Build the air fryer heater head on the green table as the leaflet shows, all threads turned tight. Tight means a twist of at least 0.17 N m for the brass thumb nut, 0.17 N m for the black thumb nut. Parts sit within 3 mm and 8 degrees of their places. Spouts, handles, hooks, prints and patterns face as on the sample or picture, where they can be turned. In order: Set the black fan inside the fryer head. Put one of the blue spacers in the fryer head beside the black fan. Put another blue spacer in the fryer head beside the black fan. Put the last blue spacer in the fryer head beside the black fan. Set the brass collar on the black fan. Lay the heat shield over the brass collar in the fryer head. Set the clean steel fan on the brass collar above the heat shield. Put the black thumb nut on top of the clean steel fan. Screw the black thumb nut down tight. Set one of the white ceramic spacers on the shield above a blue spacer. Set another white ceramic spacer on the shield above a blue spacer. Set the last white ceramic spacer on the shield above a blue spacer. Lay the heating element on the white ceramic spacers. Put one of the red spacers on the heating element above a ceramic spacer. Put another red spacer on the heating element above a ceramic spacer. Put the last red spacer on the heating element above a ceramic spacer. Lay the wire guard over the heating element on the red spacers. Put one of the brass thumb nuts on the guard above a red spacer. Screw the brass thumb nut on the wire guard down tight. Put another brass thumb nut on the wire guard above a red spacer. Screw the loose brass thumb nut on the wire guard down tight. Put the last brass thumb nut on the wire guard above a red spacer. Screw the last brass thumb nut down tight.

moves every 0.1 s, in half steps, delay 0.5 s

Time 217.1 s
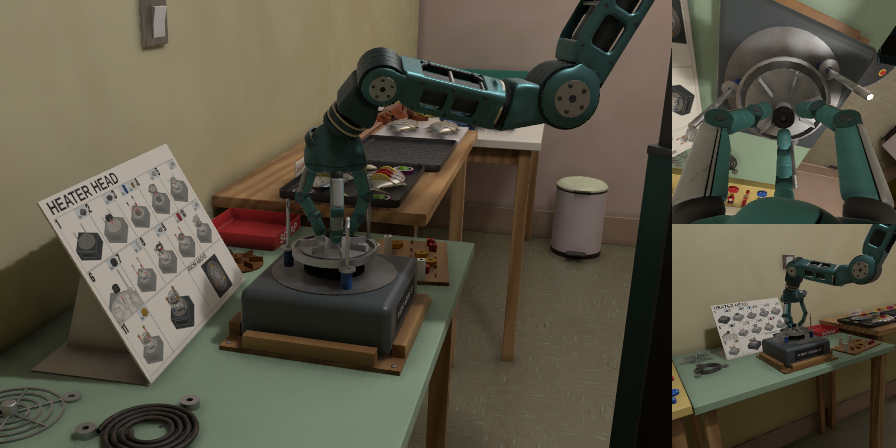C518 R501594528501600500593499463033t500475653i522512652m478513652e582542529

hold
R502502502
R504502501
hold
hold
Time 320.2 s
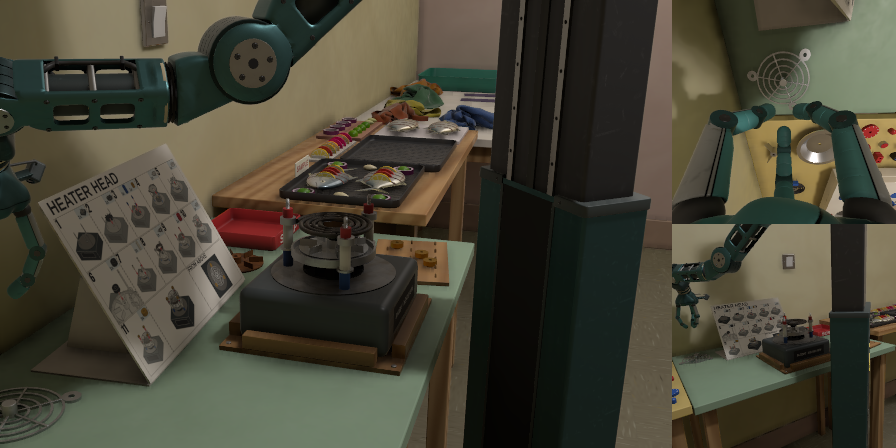C518 R402592460500600500568500427025t500479652i518511652m482510652e475526469

R502542500e502544500
R500540500e502542500
R500542500e500542500
R500542500e500542500
R500538500e502544500
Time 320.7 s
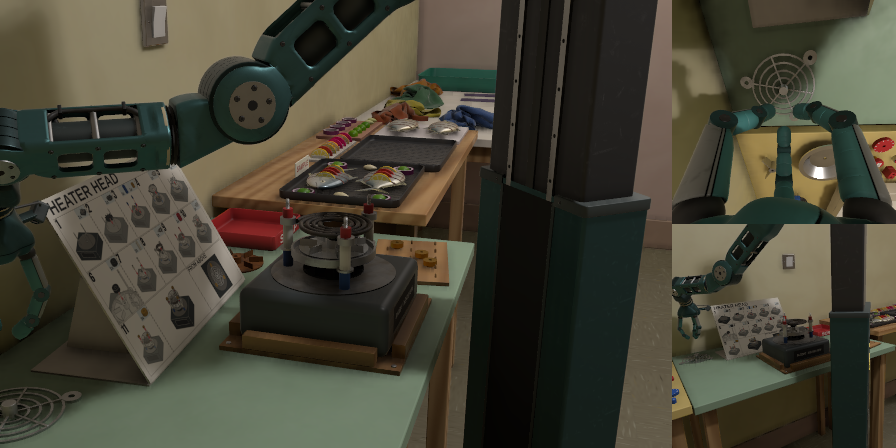C518 R401606460500600500568500427025t500479652i518511652m482510652e475537469

R500526500e502544500
R500512500
hold
hold
hold
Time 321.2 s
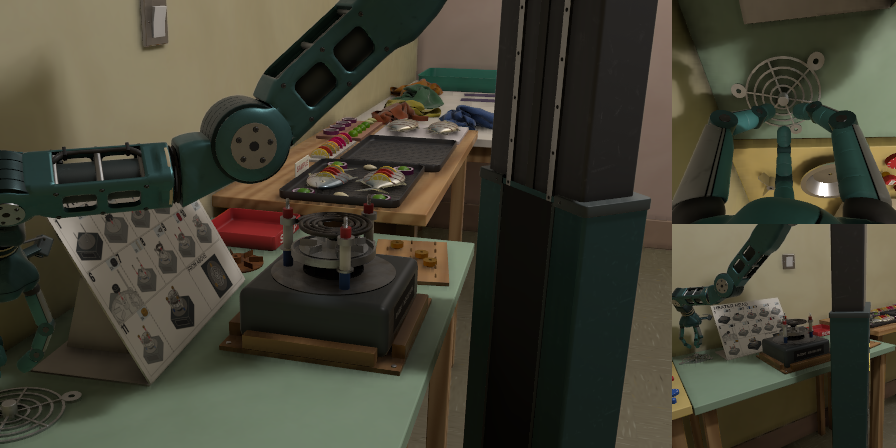C518 R401617460500600500568500427025t500479652i518511652m482510652e475548469

hold
R500514500500498500500
R498530500
R498538500
R498538500
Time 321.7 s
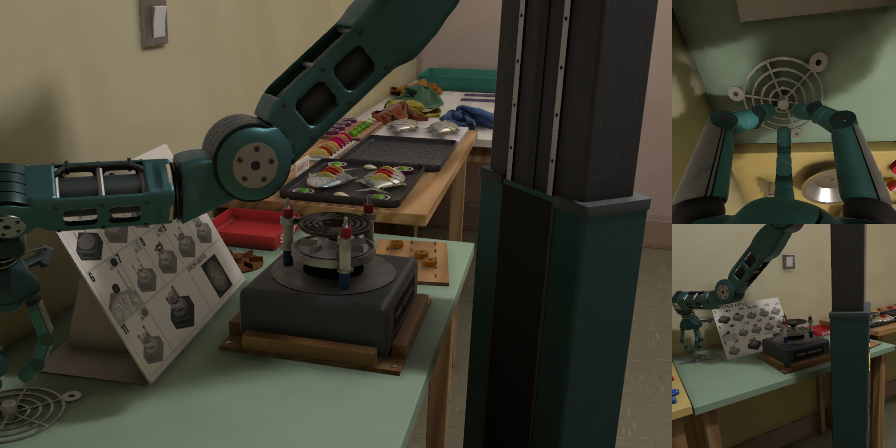C518 R401619460500600500568500427025t500479652i518511652m482510652e475554469

R500534498
R500526500
R500514500
hold
hold
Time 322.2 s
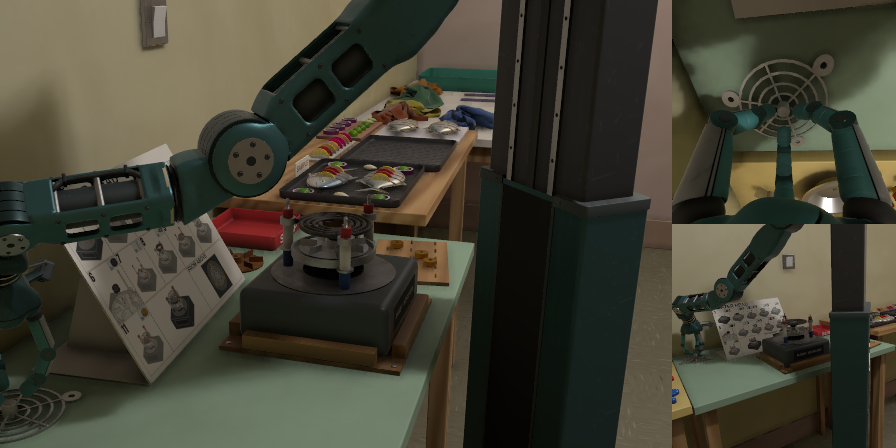C518 R401625460500600500569500427025t500479652i518511652m482510652e474552469

hold
Rm499501501
Rt500505500i497498501m503498501
hold
Rt500505500i496498500m504498500
Rt500505500i495497500m505497500
Rt500505500i495497500m505497500
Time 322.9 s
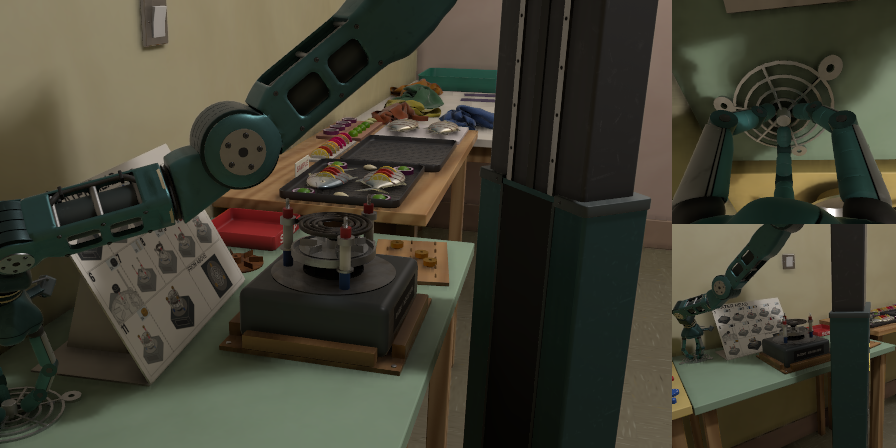C518 R401629460500600500568500427025t500479652i518511652m482510652e472550468

Rt500499500i495497500m505497500
Rt500502499i497498498m502499499
Rt500507497i492495496m507496496
Rt500512495i488493493m512493493
Rt500513494i485491491m515491491
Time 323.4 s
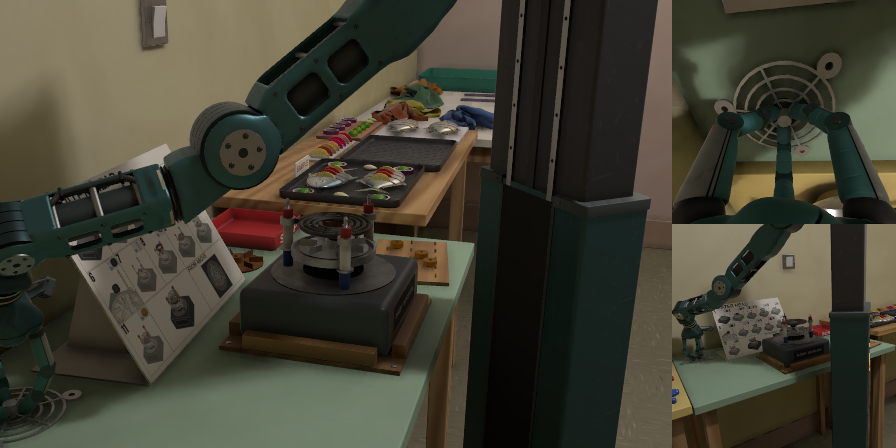C518 R401630460500600500568500427015t500485653i515509653m486508653e472550468

R500488500
R500464500502500500500
R498436498
R500412498
R502396500
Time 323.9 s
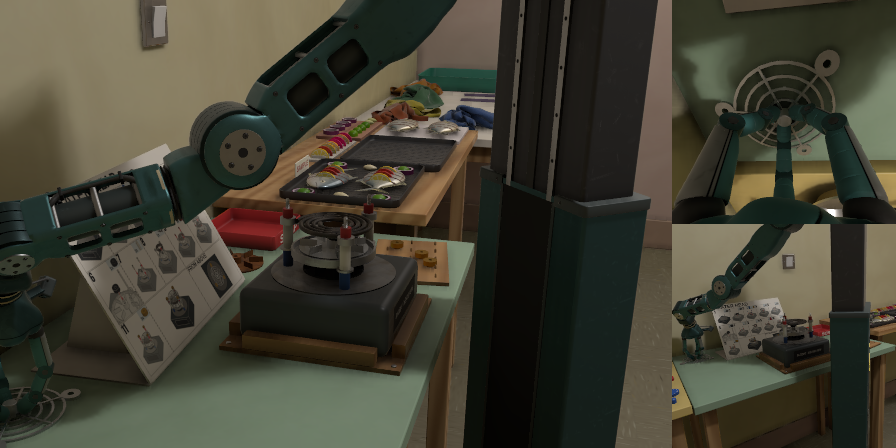C518 R401630460500600500568500427012t500486653i513508653m488507653e472550468

R502388500
R500386500
R498386500
R498386500
R498386500
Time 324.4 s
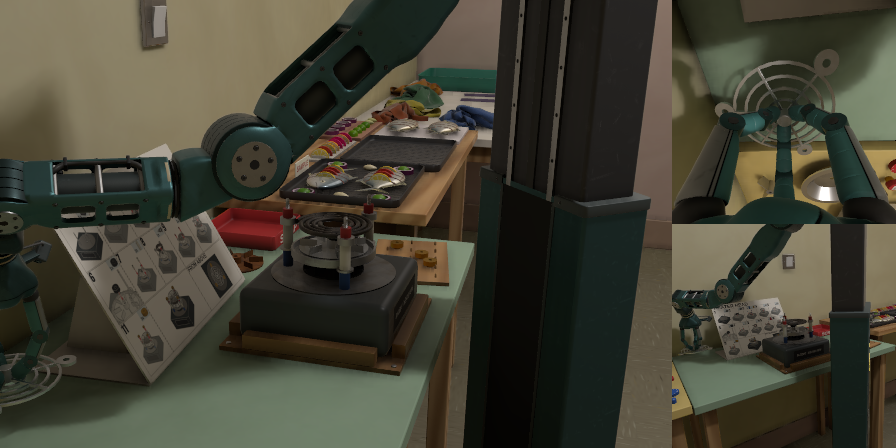C518 R401615460500600501568501427012t500486653i513508653m488507653e475553469

R500392500
R500398500
R500414498
R500436498
R500462500
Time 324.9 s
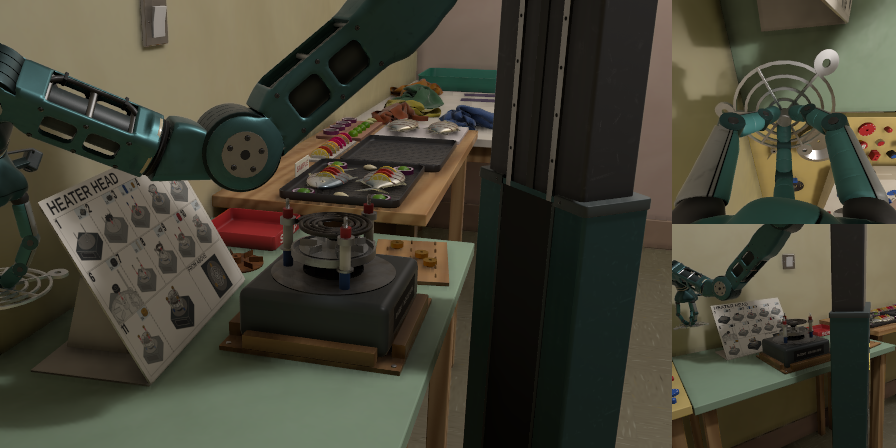C518 R401585459500600500568500427012t500486653i513508653m488507653e472550468

hold
hold
R500500500
hold
B497500500
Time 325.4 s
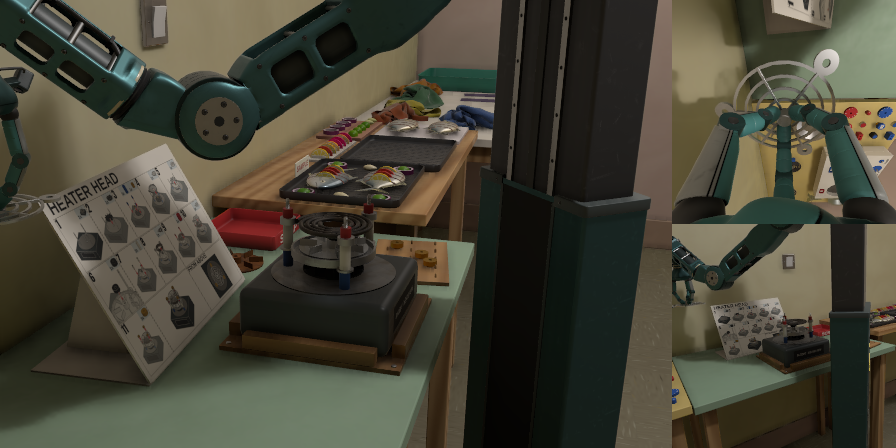C518 R401562459500600501569500427012t500486653i513508653m488507653e466541466

B490500500
B479500500
Ri486491491m513491491 B468500500
Ri486491491m513491491 B457500500
Ri486491491m513491491 B449500500
Ri486491492m513491492 B441500501
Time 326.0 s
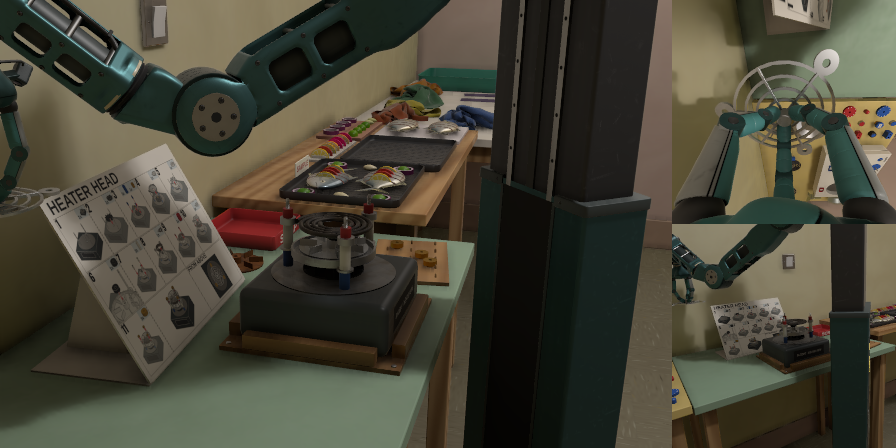C518 R401562459500600501568500427012t500486653i513508653m488507653e465539466

Ri486491492m513491492 B436500501
Ri486490492m513491492 B433500501
Ri486490492m513491492 B432500501
Ri486490492m513491492 B432500501
Ri486490491m513491492 B434500500
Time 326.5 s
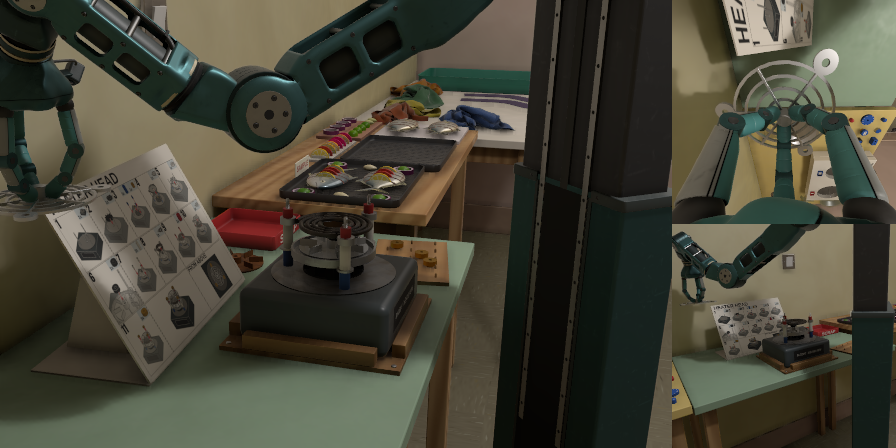C518 R418562466500600501569500427012t500486653i513508653m488507652e482539473

Ri486490491m513491492 B439500500
Ri486490491m513491492 B445500501
Ri486490492m513491493 B453500501
Ri486490492m512491493 B462500500
Ri487490492m513491492 B472500500
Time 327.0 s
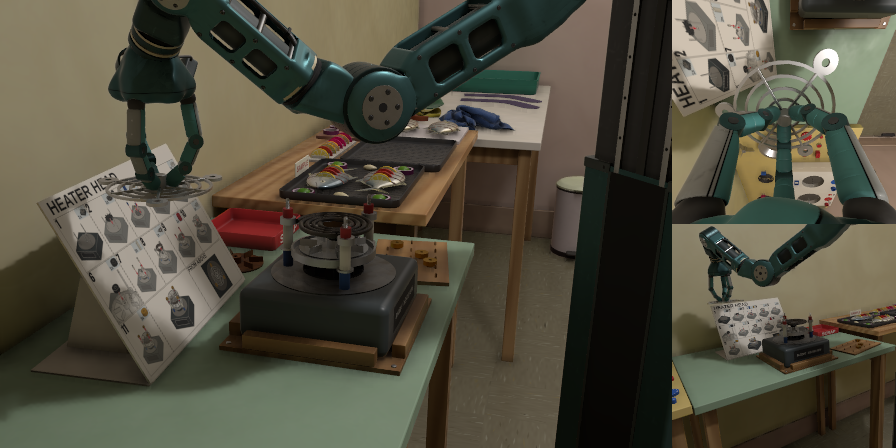C518 R450561480500600501569500427012t500486653i513508653m488507652e514540487

Ri486490492m513490492 B483500500
Ri487490492m513490492
Ri487490492m513490492
Ri487490492m513490492
Ri487490492m512490492
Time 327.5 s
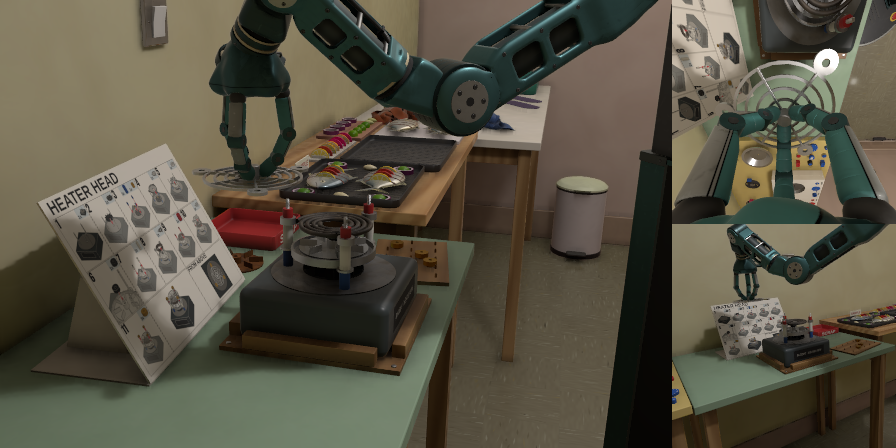C518 R476561491500600500569500427012t500486653i513508653m488507653e539540498

Ri487490492m512490492
Ri487490492m512490492
Ri487490492m512490492
Ri487490492m512490492
Ri487490492m512490492
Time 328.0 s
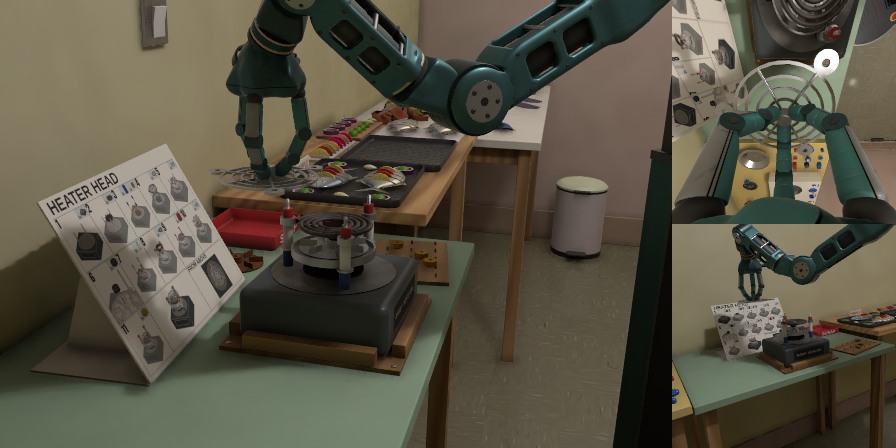C518 R479562493500600501569500427012t500486653i513508653m488507652e543540500

Ri487490492m512490492
Ri487490492m512490492
R510502513500498500500i487490492m512490492
R518510530498496500500i487490492m512490492
R530520550498494500500i487490492m512490492
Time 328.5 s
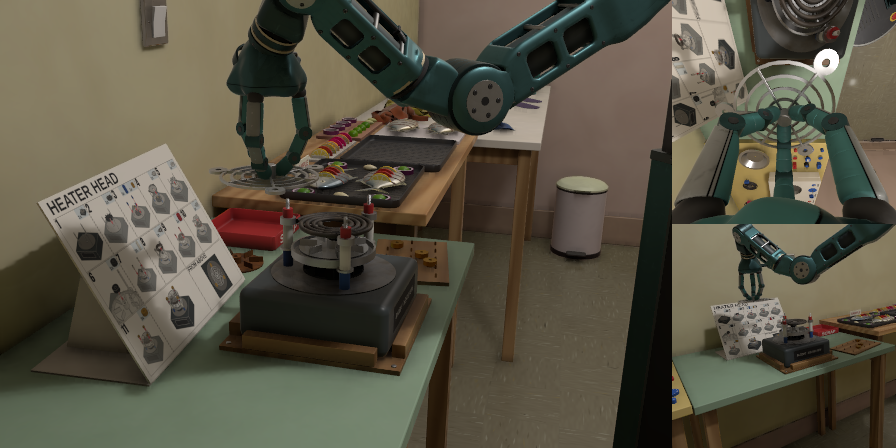C518 R479561493500600501569500427012t500486653i513508653m488507652e543539500

R540528565500490500500i487490492m512490492
R548532578500488500500i487489492m512490492
R551534584500488500500i487489492m512490492
R550532580500488500500i487489492m512490492
R545528572500488498500i487489492m512490492
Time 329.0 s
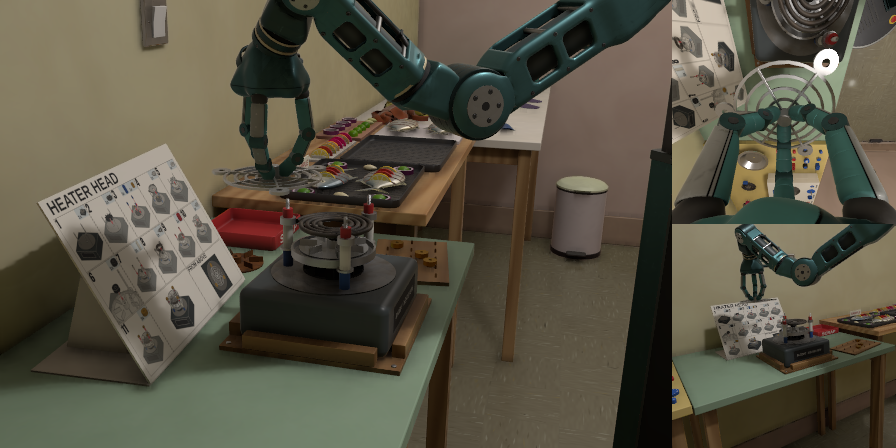C518 R481562496500600500570500428012t500486653i513508653m488507652e544542501

R535522558502492498500i487489492m512490492
R524518541502494500500i487489492m512490492
R513510522i487489492m512490492
Ri487489492m512490492
Rt500512494i487489492m512490492
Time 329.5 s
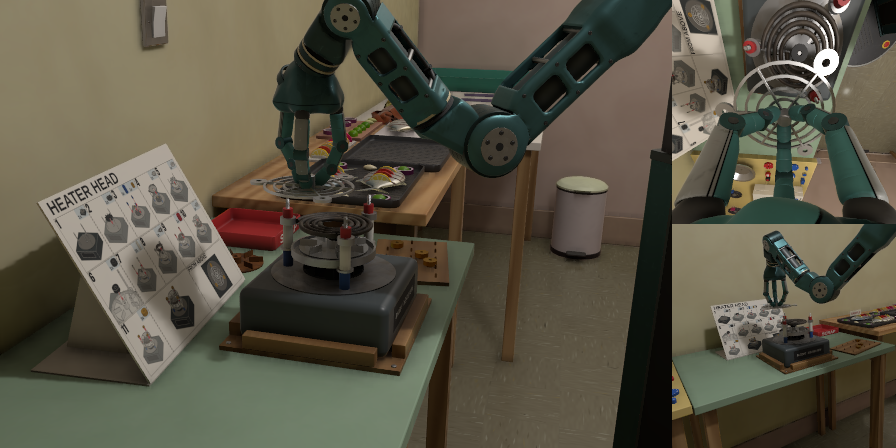C518 R493571515499600500577500436012t500486653i513508653m488507652e554558514

R500500500i487489492m512490492
Ri487489492m512490492
R503502506500504498500i487489492m512490492
R508508511500510500500i487489492m512490492
R510512515500514500500i487489492m512490492
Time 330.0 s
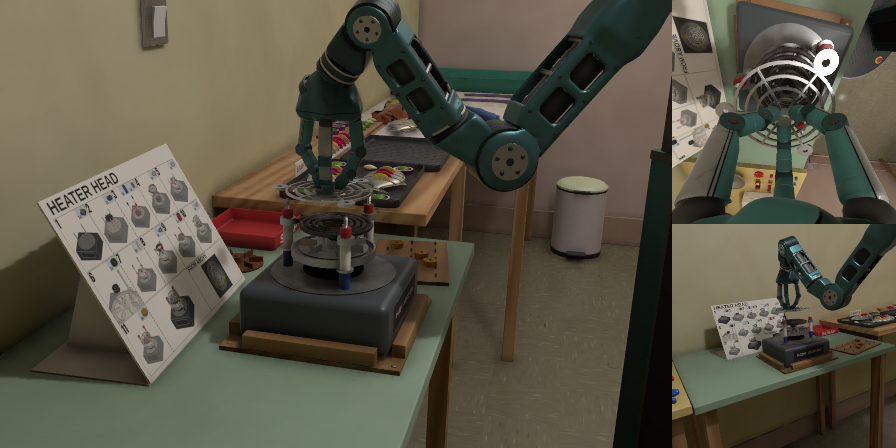C518 R499574525500600500580500440012t500486653i513508653m488507652e560563519

R510512515500516500500i487489492m512490492
R506512511500512500500i487489492m512490493
R503516504i487489492m512490493
R500516500i487489492m512489492
R500512500i487489492m512489492
R500510500i487489492m512489492
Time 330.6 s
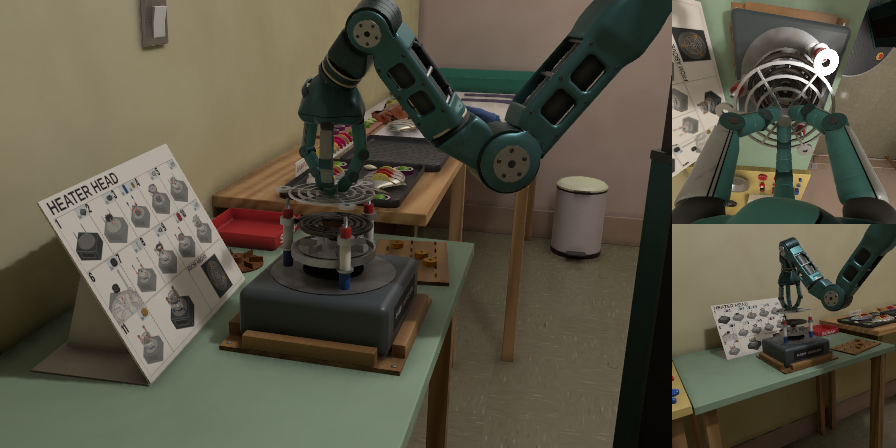C518 R500576527500600500576500435012t500486653i513508653m488507652e561564520

R500510500i487489492m512489492
R500508500i487489492m512489492
Ri487489492m512489492
Ri487489492m512489492
Ri487489492m512489492
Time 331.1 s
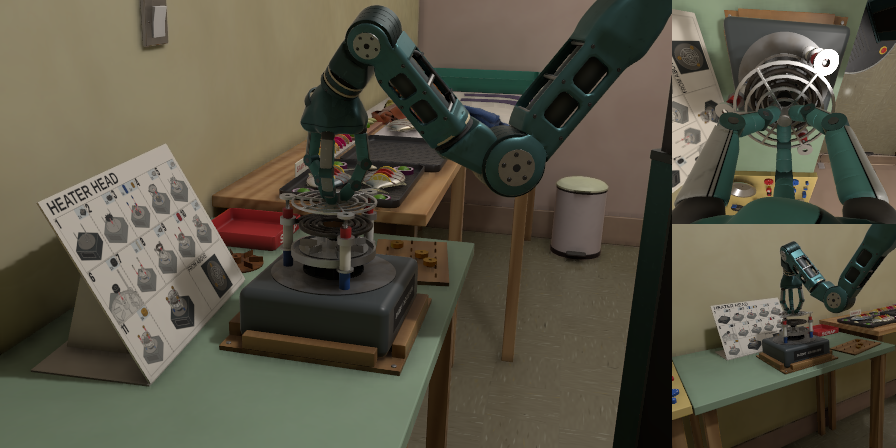C518 R501580528500600500572500431012t500486653i513508653m488507653e563565521

Ri488489492m512489492
R500506500i488489492m512489492
R500514500i488489492m512489492
R502514498i488489492m511489492
Ri488489492m511489492
R500500500i488489492m511489492
Ri488489492m511489492
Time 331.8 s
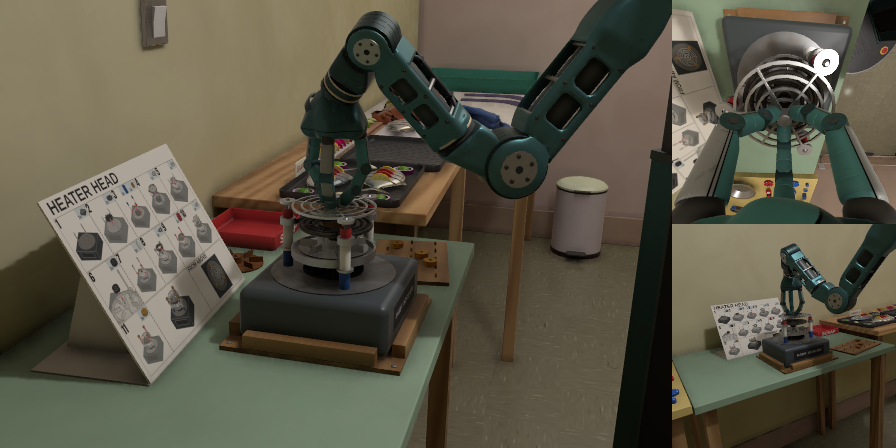C518 R501581528500600500573500431012t500486653i513508653m488507653e564566521

Rt500511495i489490493m510490494
Rt500505498i495495497m505496497
R500498500t500499500i501500500m499500500
R500496500t500499500
R500494500t500498500i501501500m499501500
R500482500500502500500t500498500i502501500m499501500
R503468504500504500500t500496499i503502499m497502499
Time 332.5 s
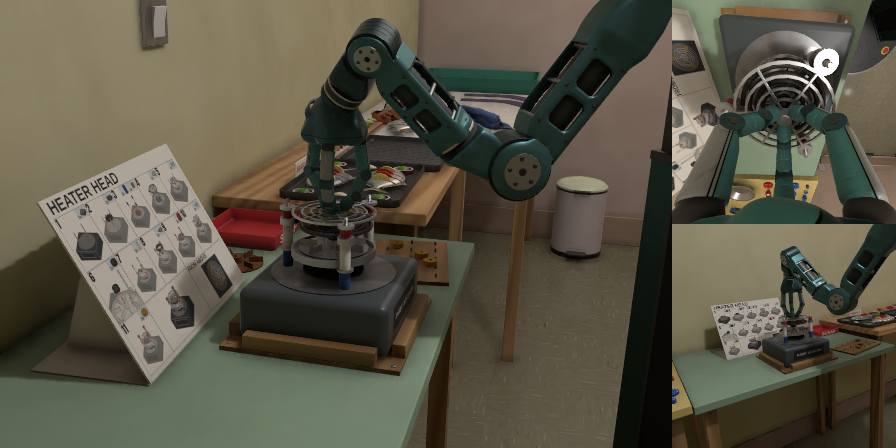C518 R501584528500600500573500431012t500486653i513508653m488507653e565567521

R510464525500510500500t500491499i507504499m492504499
R520472554500516500500t500491500i507504500m491505500
R528484583500520500500i506503500
R535498600500520498500t500497500
R540512605500524498500
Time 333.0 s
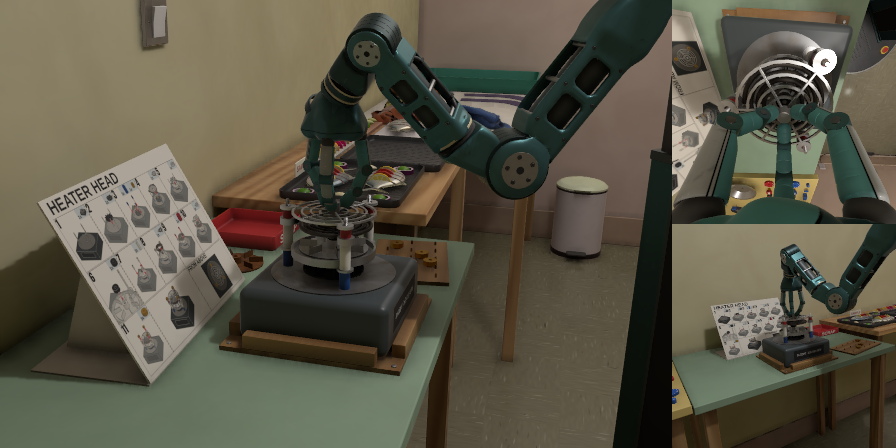C518 R501581528500600500572500430017t500483653i515509653m486508653e564566521

R539524601500530500500
R534532594500536500500
R531536584500538500500
R527538575502538500500
R526540569502538500500
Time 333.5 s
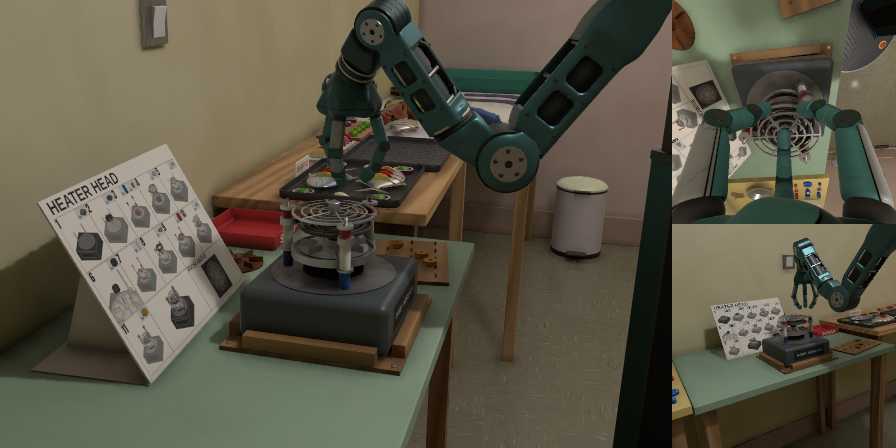C518 R507576546500600500560500420036t500474653i523513653m477513653e563566528

R524542565502538500500
R524542565502538500500
R524542565500538500500
R524542565500538500500
R524540565502538500500
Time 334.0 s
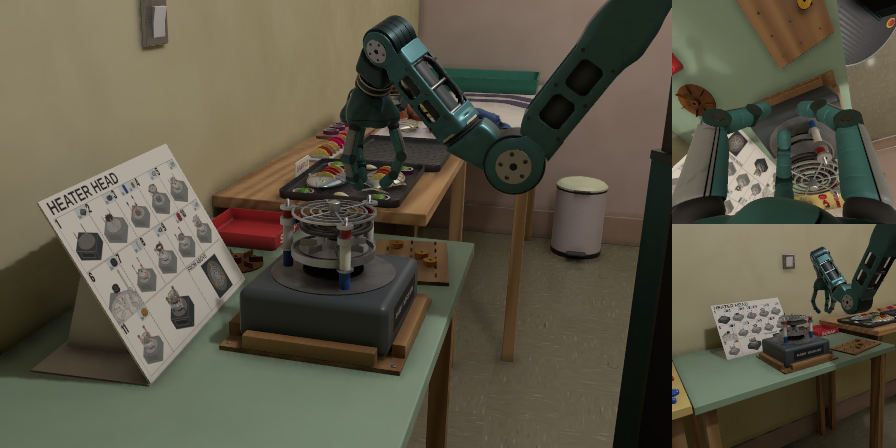C518 R515584568500600499534499406037t500473652i523513653m477513653e570569538

R524540565502538500500
R524540565500540500500
R524542565500540500500
R524540565502538500500
R524542565502538500500
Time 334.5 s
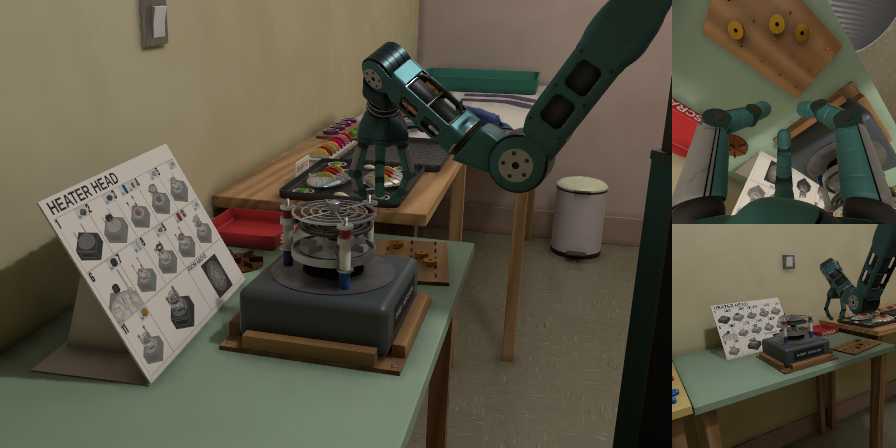C518 R522597587500600499497499400037t500473652i523513653m477513653e574570543

R521542562502536500500
R520542556500536500500
R514538540500530500500
R509534521502522500500
R503522508502512500500
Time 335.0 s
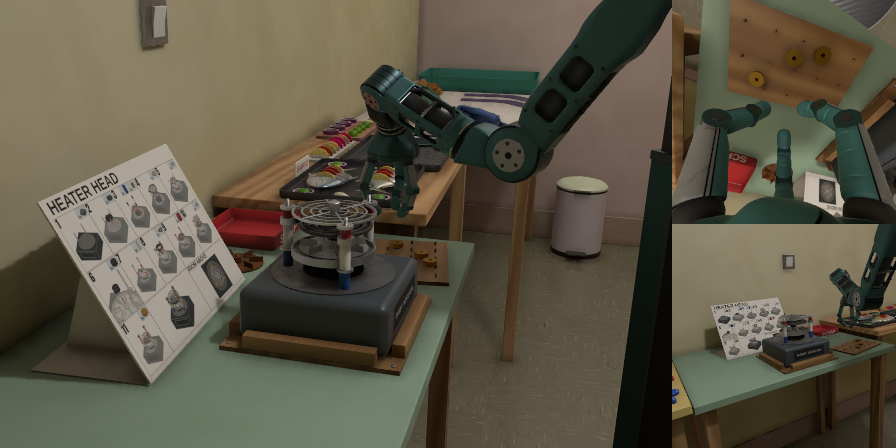C518 R529608604500600499462499408037t500473652i523513653m477513653e574568551

hold
R500500500
hold
hold
R500514500
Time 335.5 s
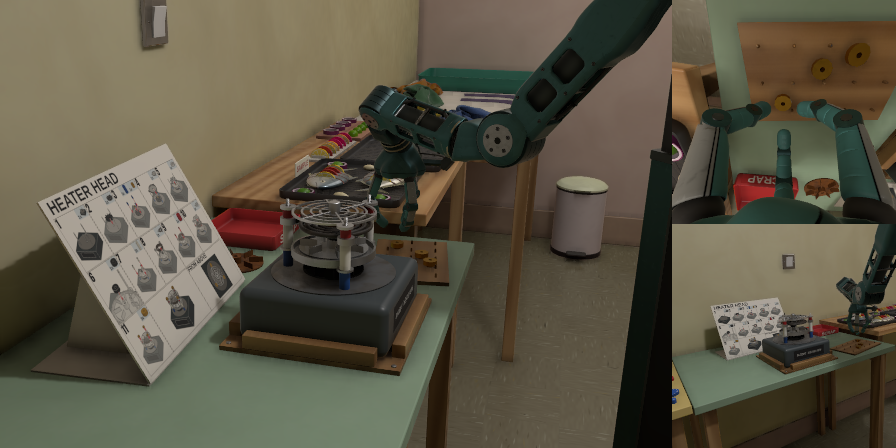C518 R533618615500600500439500421037t500473652i523513653m477513653e572564559

R500536500
R500546498
R500544498
R500530500
hold
hold
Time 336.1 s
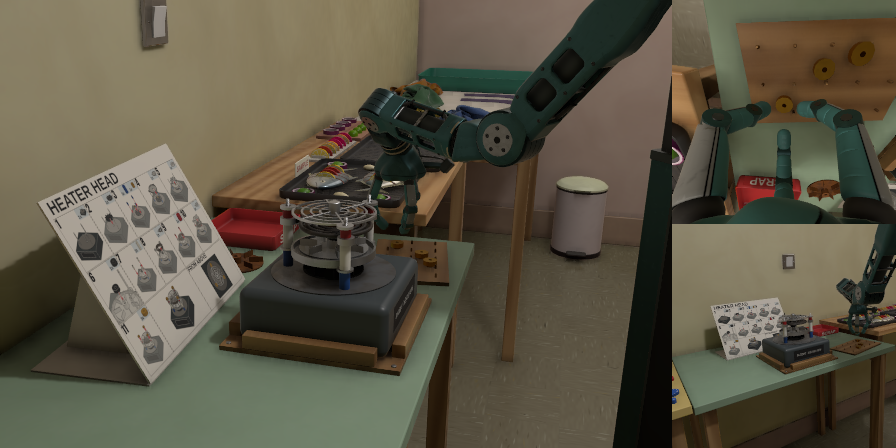C518 R533619615500600500438500422037t500473652i523513653m477513653e572564559

Rt500501500i499499500m501499500
Rt500505500i496497500m504497500
hold
Rt500505500i495497500m505497500
Rt500505500i495497500m505497500
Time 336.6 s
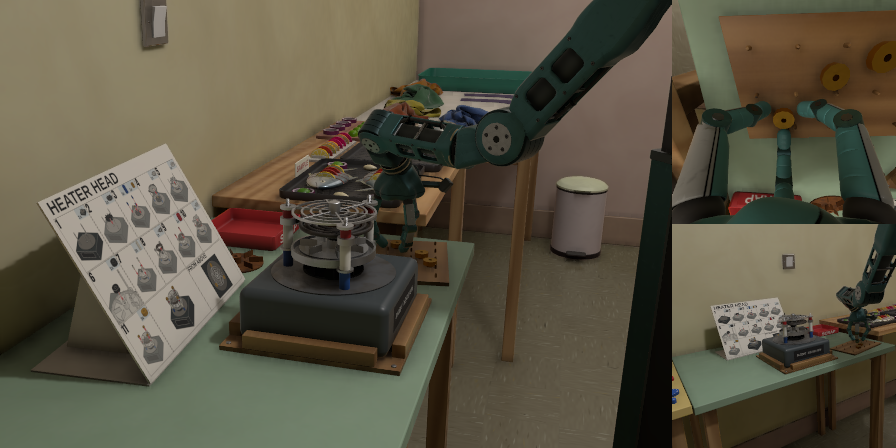C518 R533628615500600500438500421036t500473652i523513653m477513653e572563559

Rt500505500i495497500m505497500
Rt500505500i495497500m505497500
Rt500502499i496498498m504498498
Rt500506497i491495495m509495495
Rt500510494i486492491m514492491
hold
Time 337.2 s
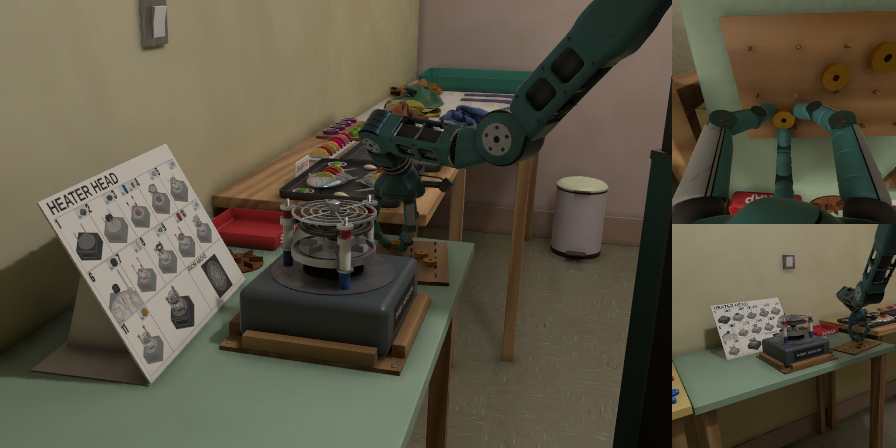C518 R533628615500600500438500422025t500479652i518510653m482510653e572563559

R500488500t500511495i487493493m513493493
R500470500i488493494
R500448500
R500430500
R500424500
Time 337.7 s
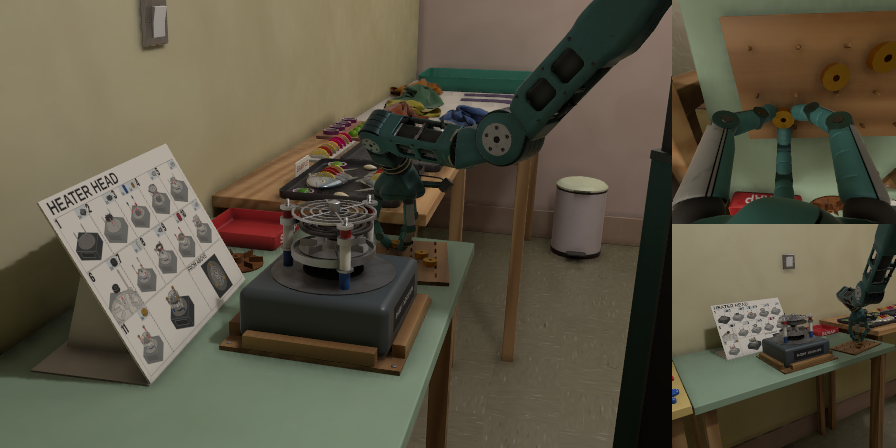C518 R533628615500600500438500422020t500481652i516509652m484509652e572563559

R500426500
R500442500
R498458500
R500476500
hold
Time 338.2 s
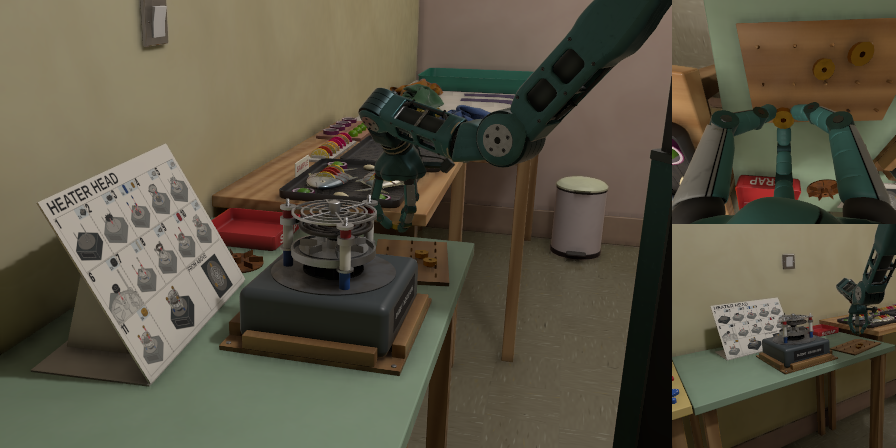C518 R533616615500600500438500422020t500481652i516509652m485509652e572564559

hold
hold
R500498500
R500490500e500490500
R500476500i488492494m511492494e500476500
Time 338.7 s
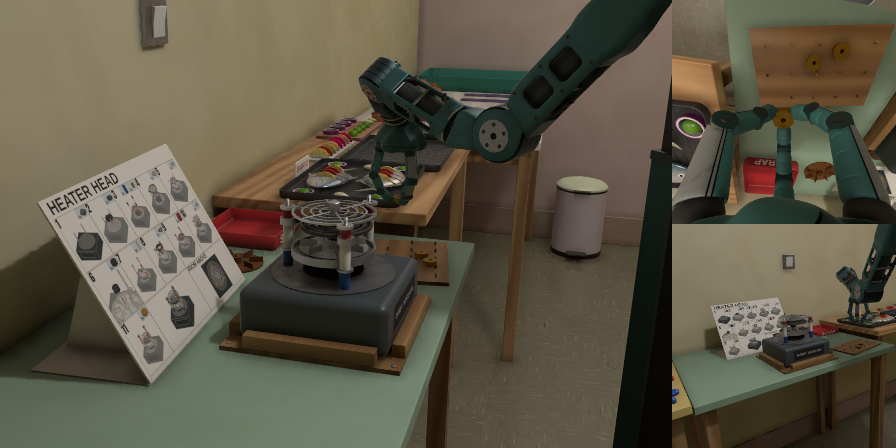C518 R533604615500600500438500421020t500481652i516509652m485509652e571562560

R500462500i488492494m511492494e500462500
R500450498i488492494m511492494e498456500
R500446498i488492493m511492494e498454500
R500450500i488492493m511492494e498456500
R500456500i488492493m511492494e500458500
R500460500i489492494m511492494e500458500
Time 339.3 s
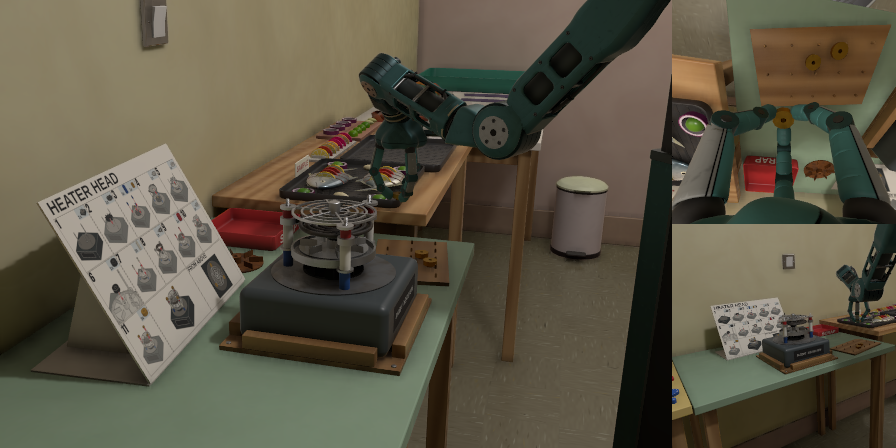C518 R533602615500600500438500422020t500481652i516509652m485509652e571560560

R500458500i489492494m511492494e500458500
R500460500i489492494m511492494e500458500
R500458500i489491494m511492494e500458500
R500460500i489491494m511492494e500458500
R500462500i489491494m511492494e500458500
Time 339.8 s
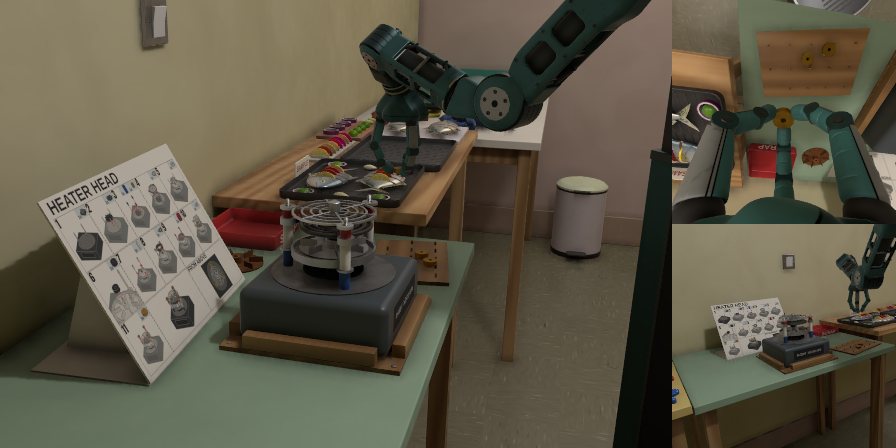C518 R533589615500600500438500422020t500481652i516509652m484509652e571548560

R500472500t500511495i489491494m511492494e502462498
Ri489491494m511491494e502478498
Ri489491494m511491494
Ri489491494m511491494
Ri489491494m511491494
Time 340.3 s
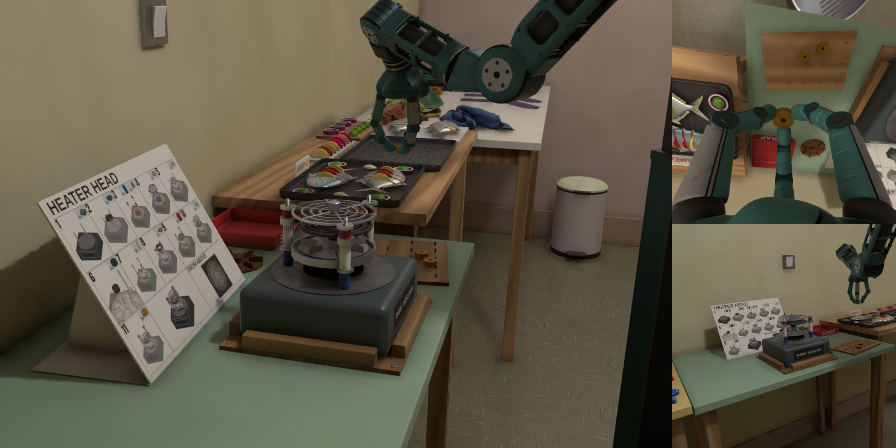C518 R533578615500600500438500422020t500481652i516509652m484509652e571537560

Ri489491494m511491494
Ri489491494m511491494
Ri489491494m511491494 B501500506
Ri489491494m511491494 B504500518
Ri489491494m511491494 B508500533
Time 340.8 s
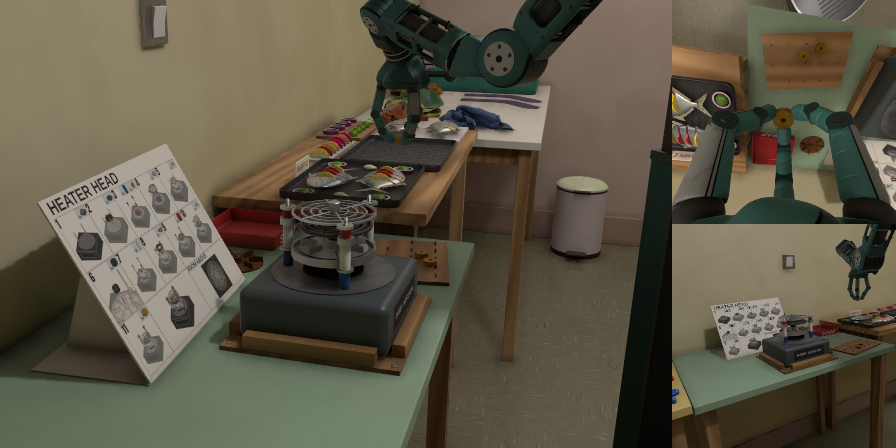C518 R533575615500600500438500421020t500481652i516509652m484509652e571532560

R497498496i489491494m511491494 B511500546
Ri489491494m511491494 B513501557
R497500494i489491494m511491494 B515501566
R499500496500498500500i489491494m511491494 B517501572
Ri489490494m511491494 B518501575
Ri489490494m510491494 B518501577
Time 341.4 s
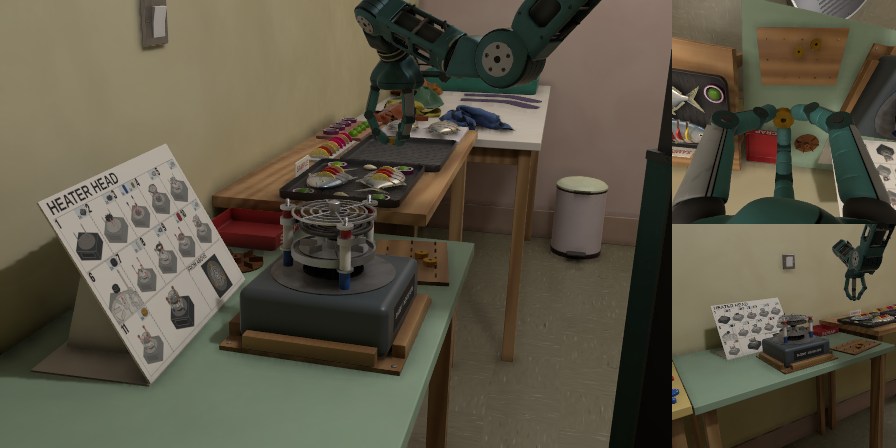C518 R528575610500600500442500419020t500481652i516509652m484509652e568532557

Ri489490494m510491494 B518501575
Ri489490494m510491494 B517501571
Ri489490494m510491494 B515501563
Ri489490494m510491494 B513501554
Ri489490493m510490494 B510501542
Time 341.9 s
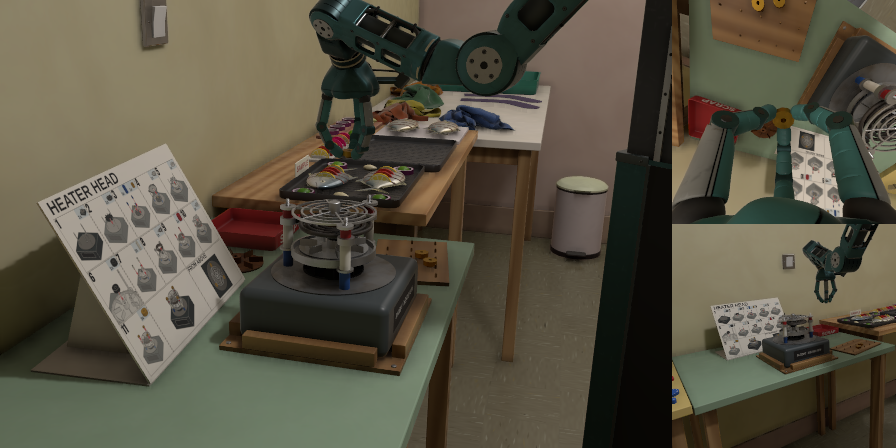C518 R505575578500600500464500407020t500481652i516509652m484509652e558532537

Ri489490493m510490494 B507500529
Ri490490493m510490494 B503500514
R501498506i490490494m510490494
Ri490490494m510490494
Ri490490494m510490494
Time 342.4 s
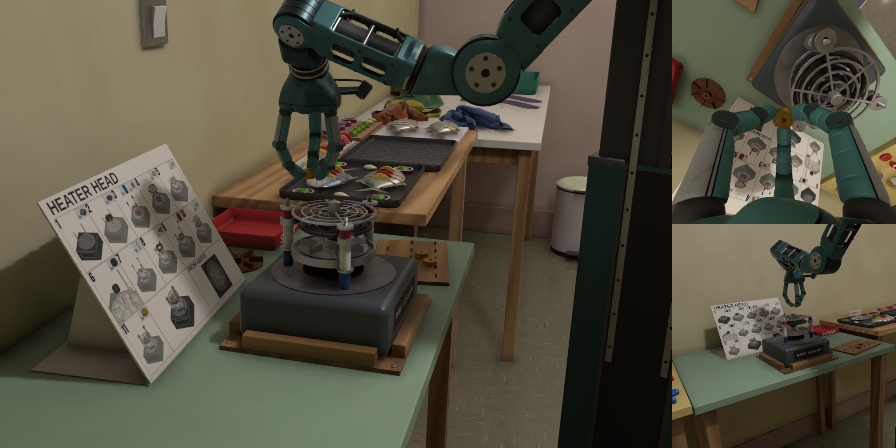C518 R491575542500600500488500401020t500481652i516509652m484509652e552532514

R500500500i490490494m510490494
Ri490490494m510490494
Ri490490494m510490494
Rt500512495i490490494m510490494
Ri490490494m510490494
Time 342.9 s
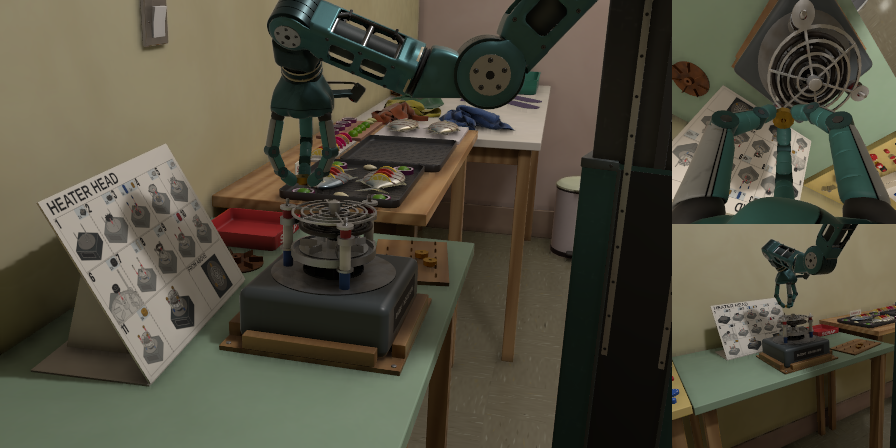C518 R489575534500600500493500400020t500481652i516509652m484509652e551532510

Ri490490494m510490494
Rt500511495i490490494m510490494
R500500498500498500500i490490494m510490494
R498500498500488500500i490490494m510490494
R496500499500478500500i490490494m510490495
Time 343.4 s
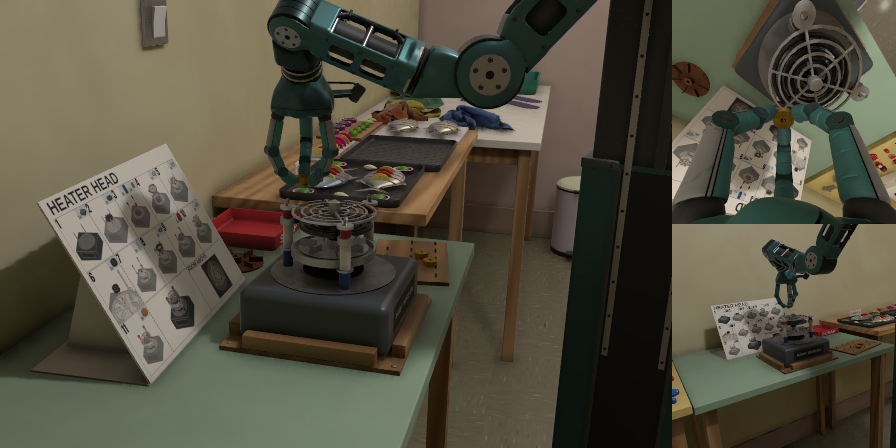C518 R489575534500600500493500400020t500481652i516509652m484509652e551532510

R496500499500470500500i490490494m510490495
R496500499500466500500i490490494m510490494
R496500499500464502500i490490494m510490494
R494500499500466502500t500512494i490490494m510490493
R495500497500466500500i490490494m510490494
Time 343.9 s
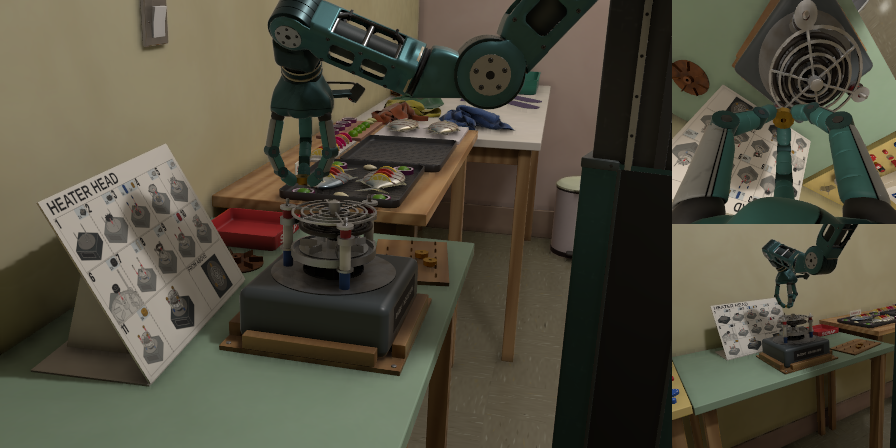C518 R489575534500600500497500400020t500481652i516509652m484509652e552533510

R493500497500466500500t500511495i490490494m510490494
R494500499500464502500i490490494m510490494
R494500499500464502500i490490494m510490494
R496500499500466500500i490490494m510490494
R495500497500466500500i490490494m510490494
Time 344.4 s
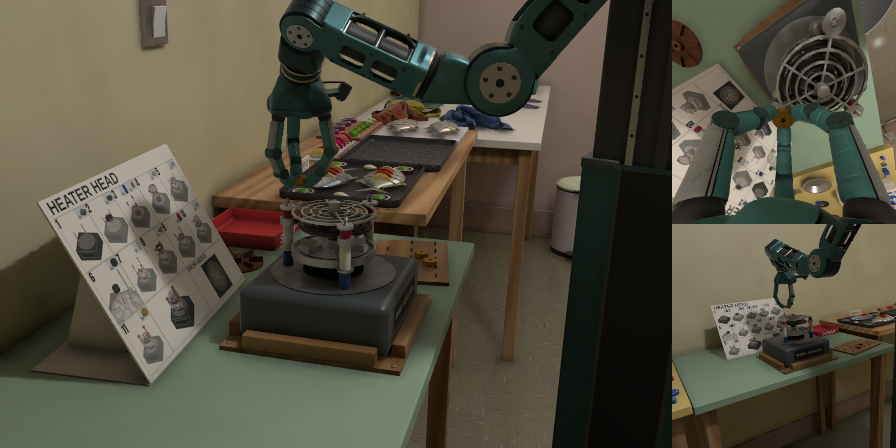C518 R487575534500600500526500403020t500481652i516509652m484509652e555535510

R495500497500466500500i490490494m510490494
R494500499500466500500i490490494m510490494
R494500499500466500500i490490494m510490494
R496500499500464502500i490490494m510490494
R495500497500464502500i490490494m510490494
